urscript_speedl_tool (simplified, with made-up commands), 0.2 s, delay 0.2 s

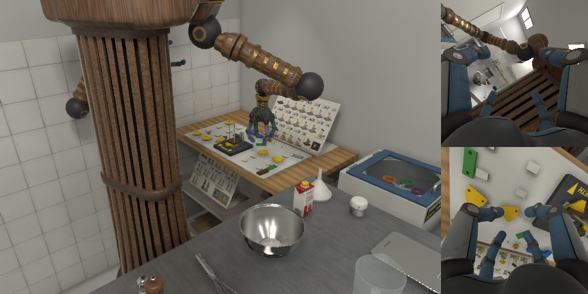R 199 748 1636, -1 100 1, -30 -1 95, 67, tips 0 -44 179, 43 0 179, 0 43 179, -43 0 179. L -257 327 1668, 66 -30 -69, 4 -90 43, 138, tips 0 79 179, 78 0 179, 0 -79 179, -78 0 179. Base. Camera 1714, -1 44 90, 100 2 0

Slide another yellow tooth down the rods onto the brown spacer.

right: speedl(in_tool([-0.006, -0.005, 0.053, 0.02, 0.01, 0.07]), a=5)
right: rq_move(167)
right: set_thumb([0.000, 0.000, 0.000])
right: set_index([0.000, 0.000, 0.000])
right: set_middle([0.000, 0.000, 0.000])
right: set_ring([0.000, 0.000, 0.000])
left: speedl(in_tool([0.001, 0.000, -0.001, 0.00, 0.00, 0.00]), a=5)
left: rq_move(75)
left: set_thumb([0.000, 0.000, 0.000])
left: set_index([0.000, 0.000, 0.000])
left: set_middle([0.000, 0.000, 0.000])
left: set_ring([0.000, 0.000, 0.000])
set_base([0.000, 0.000, 0.00])
